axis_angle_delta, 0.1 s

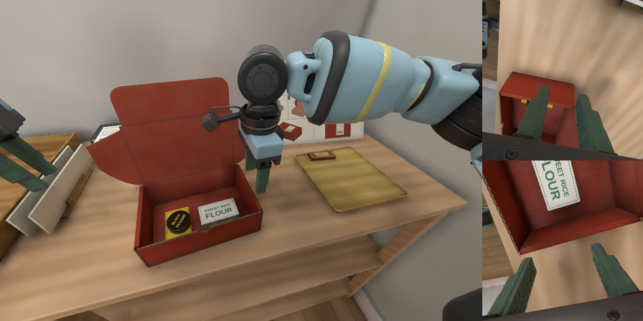R 495 -124 976, 1 1 -100, 100 2 1, 62. L 519 247 1043, 3 -25 -97, 100 8 1, 30. Base. Head -14 39. Camera 217 -22 1259, 75 -19 -63, -25 -97 0

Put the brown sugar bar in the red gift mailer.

right position: 0.9 -6.0 -0.3; rotation: -0.22 0.37 -0.90 1.7
left position: 0.0 0.0 0.0
base: 0.0 0.0 0.0
